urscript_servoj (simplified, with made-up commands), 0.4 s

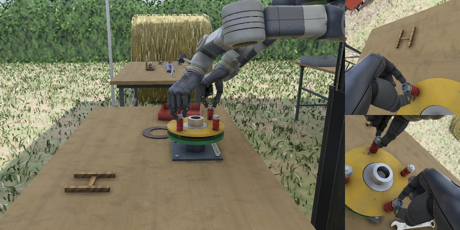R joints 33 50 -91 125 17 -103 72, 384 -58 158, 0 0 -100, 100 3 0, 6, tips 15 32 124, 16 60 125, 6 45 63, -10 43 56, -22 42 51. L joints 13 88 -104 92 55 -95 120, 501 62 155, 0 0 -100, -79 -61 0, 10, tips 15 -30 124, 15 -64 125, 7 -44 74, -10 -40 66, -22 -40 59. Torso joints 640. Base. Camera 552 992 424, -3 -96 -28, -100 3 -1
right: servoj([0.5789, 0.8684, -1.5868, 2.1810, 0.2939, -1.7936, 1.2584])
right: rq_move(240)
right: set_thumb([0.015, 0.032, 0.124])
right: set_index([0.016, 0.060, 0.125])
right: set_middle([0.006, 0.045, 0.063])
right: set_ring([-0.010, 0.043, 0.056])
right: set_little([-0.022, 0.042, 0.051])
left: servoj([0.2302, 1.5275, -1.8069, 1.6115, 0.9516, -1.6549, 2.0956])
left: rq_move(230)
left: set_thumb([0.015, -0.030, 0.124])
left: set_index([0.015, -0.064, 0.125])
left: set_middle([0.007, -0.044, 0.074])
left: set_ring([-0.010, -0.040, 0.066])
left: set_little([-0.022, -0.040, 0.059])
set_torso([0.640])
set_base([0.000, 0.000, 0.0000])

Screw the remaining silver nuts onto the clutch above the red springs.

right: servoj([0.8074, 0.9634, -1.6494, 2.1899, 0.5566, -1.4110, 0.8017])
right: rq_move(220)
right: set_thumb([0.015, 0.027, 0.124])
right: set_index([0.016, 0.067, 0.126])
right: set_middle([0.006, 0.045, 0.064])
right: set_ring([-0.010, 0.043, 0.057])
left: servoj([0.3933, 1.5702, -1.8646, 1.7632, 0.8482, -1.3447, 1.7459])
left: rq_move(255)
left: set_thumb([0.016, -0.037, 0.123])
left: set_index([0.016, -0.056, 0.124])
left: set_middle([0.007, -0.044, 0.073])
left: set_ring([-0.010, -0.040, 0.064])
left: set_little([-0.021, -0.040, 0.058])
set_torso([0.642])
set_base([0.000, 0.000, 0.0001])
